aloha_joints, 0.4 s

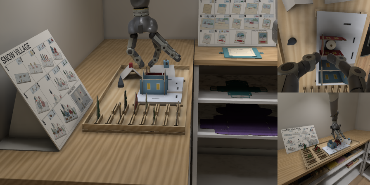R joints -22 54 -50 94 -115 -70 -20, 616 -123 114, -8 0 -100, -99 6 8, 13, tips 0 -19 176, 30 119 162, 0 17 178, -30 123 158. Torso joints 798. Base. Camera 524 1552 531, 7 -95 -31, -100 -7 -2
[-0.389, 0.951, -0.876, 1.637, -2.012, -1.219, -0.357, 0.09, 0.000, -0.019, 0.176, 0.030, 0.119, 0.162, 0.000, 0.017, 0.178, -0.030, 0.123, 0.158, 0.798, 0.000, 0.000, 0.000]

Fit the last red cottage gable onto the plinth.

[-0.544, 0.882, -0.900, 1.671, -2.037, -1.229, -0.218, 0.09, 0.000, -0.019, 0.176, 0.030, 0.122, 0.159, 0.000, 0.017, 0.177, -0.030, 0.125, 0.157, 0.798, 0.000, 0.000, 0.000]
